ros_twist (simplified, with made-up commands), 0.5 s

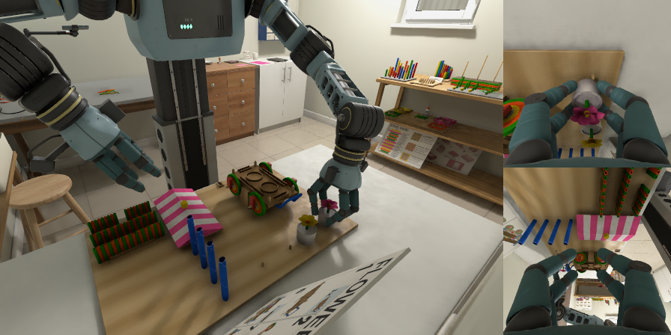R 408 -289 194, 6 51 -86, -100 4 -4, 28, tips 18 -22 131, 19 22 131, -19 22 131, -19 -22 131. L 568 52 37, 0 -21 -98, 100 -1 0, 25, tips 19 20 131, 19 -21 131, -19 -21 131, -19 21 131. Base. Camera 829 -360 429, -69 51 -51, 59 80 0

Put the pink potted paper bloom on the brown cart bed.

right_twist: {linear: {x: 0.000, y: 0.000, z: 0.000}, angular: {x: 0.00, y: 0.00, z: 0.00}}
right_gripper: {position: 0.028}
right_thumb: {thumb_x: 0.000, thumb_y: 0.000, thumb_z: 0.000}
right_index: {index_x: 0.000, index_y: 0.000, index_z: 0.000}
right_middle: {middle_x: 0.000, middle_y: 0.000, middle_z: 0.000}
right_ring: {ring_x: 0.000, ring_y: 0.000, ring_z: 0.000}
left_twist: {linear: {x: -0.008, y: -0.005, z: 0.064}, angular: {x: 0.00, y: 0.00, z: 0.00}}
left_gripper: {position: 0.008}
left_thumb: {thumb_x: 0.000, thumb_y: -0.012, thumb_z: -0.002}
left_index: {index_x: 0.000, index_y: 0.018, index_z: -0.004}
left_middle: {middle_x: 0.000, middle_y: 0.017, middle_z: -0.003}
left_ring: {ring_x: 0.000, ring_y: -0.016, ring_z: -0.002}
cmd_vel: {linear: {x: 0.000, y: 0.000}, angular: {z: 0.000}}
